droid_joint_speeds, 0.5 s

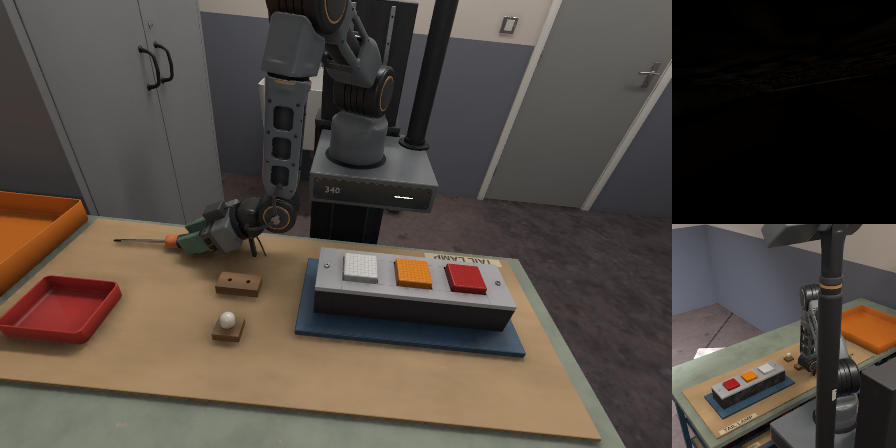R joints 24 49 124 -116 62 -7, 380 -306 33, 8 -90 -43, 100 9 -1, 34. Torso joints 559. Base. Camera 880 -28 461, -81 0 -58, -7 99 8

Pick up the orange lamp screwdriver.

[-0.01, -0.19, 0.08, 0.06, -0.06, -0.11, 0.99, 0.000, 0.000, 0.000, 0.000]
